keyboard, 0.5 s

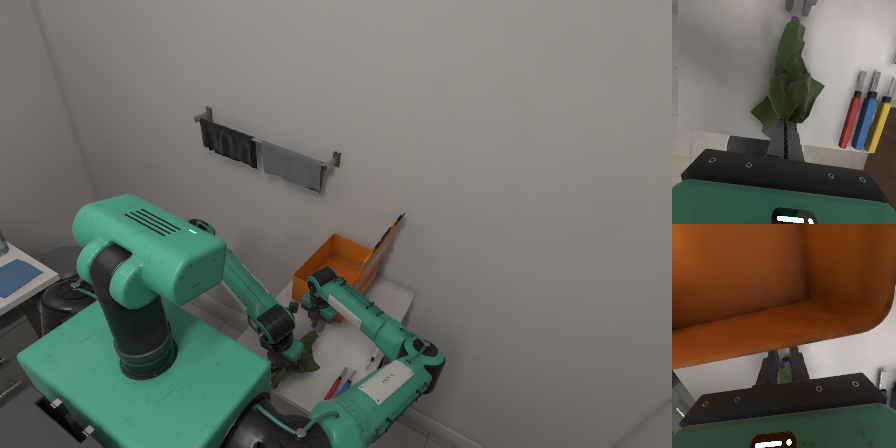R 49 1042 805, 1 100 1, 85 0 -53, 17. L -38 986 636, 12 98 16, 87 -3 -49, 2. Base. Camera 1063, 6 61 79, 99 -10 0

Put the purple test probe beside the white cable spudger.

R> a6 f4 s9
